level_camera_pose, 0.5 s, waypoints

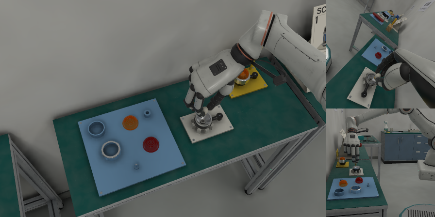R 158 783 502, -1 100 2, -93 -1 -35, 11, tips 20 49 176, 34 82 178, 9 81 177, -15 60 81, -31 59 74. Camera 880, 3 84 53, 100 -4 0
R540696375499600502407499465011t500500500i500500500m500500500r500500500l500500500

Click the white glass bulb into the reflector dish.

R541697375500600500407500464000t503506498i499495498l501500500
